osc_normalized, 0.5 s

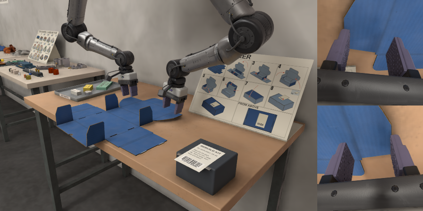R -77 -138 45, 0 17 -99, 0 -99 -17, 56. L -77 150 45, 0 -17 -99, 0 -99 17, 56. Base. Camera 658 810 409, -66 -67 -34, -71 70 0

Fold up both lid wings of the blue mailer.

[0.000, 0.004, -0.068, 0.387, -0.002, -0.003, -0.20, -0.005, -0.007, -0.064, -0.380, 0.001, 0.001, -0.20, 0.000, 0.000, 0.000]
